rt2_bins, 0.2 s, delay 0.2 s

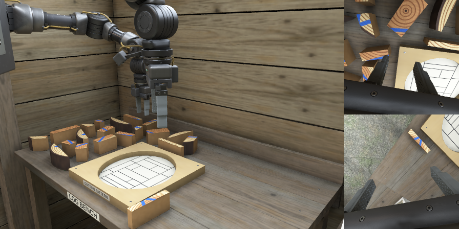R 620 -305 353, 0 0 -100, -4 100 0, 110. L 588 331 179, 0 0 -100, 56 -83 0, 49. Base. Camera 577 -981 556, 10 95 -29, 99 -11 -1

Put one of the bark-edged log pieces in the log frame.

0 128 128 128 128 128 128 0 120 159 110 127 128 152 142 128 128 128
